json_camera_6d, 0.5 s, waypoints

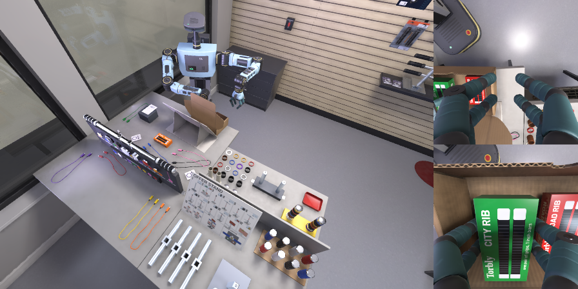R -101 -253 1570, -3 61 79, 80 48 -35, 64, tips 19 -40 131, 19 40 131, -19 40 131, -19 -40 131. L 157 -311 1430, -3 62 79, 81 48 -34, 26, tips 18 21 130, 19 -21 131, -19 -21 131, -19 21 131. Base. Camera 1930, 3 -62 -79
{"right": {"position": [-0.101, -0.253, 1.570], "rotation": [0.594, -0.622, 0.509, 0.804, 0.485, -0.345], "gripper": 0.064, "thumb": [0.019, -0.040, 0.131], "index": [0.019, 0.040, 0.131], "middle": [-0.019, 0.040, 0.131], "ring": [-0.019, -0.040, 0.131]}, "left": {"position": [0.157, -0.311, 1.430], "rotation": [0.589, -0.624, 0.513, 0.807, 0.480, -0.343], "gripper": 0.026, "thumb": [0.018, 0.021, 0.130], "index": [0.019, -0.021, 0.131], "middle": [-0.019, -0.021, 0.131], "ring": [-0.019, 0.021, 0.131]}, "base": [0.000, 0.000, 0.000]}

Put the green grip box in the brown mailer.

{"right": {"position": [-0.103, -0.226, 1.603], "rotation": [0.592, -0.622, 0.513, 0.805, 0.479, -0.349], "gripper": 0.049, "thumb": [0.019, -0.028, 0.130], "index": [0.019, 0.023, 0.130], "middle": [-0.019, 0.023, 0.129], "ring": [-0.019, -0.024, 0.129]}, "left": {"position": [0.157, -0.311, 1.431], "rotation": [0.589, -0.625, 0.512, 0.807, 0.480, -0.343], "gripper": 0.026, "thumb": [0.018, 0.021, 0.130], "index": [0.019, -0.022, 0.131], "middle": [-0.019, -0.021, 0.131], "ring": [-0.019, 0.022, 0.131]}, "base": [0.000, 0.000, 0.000]}
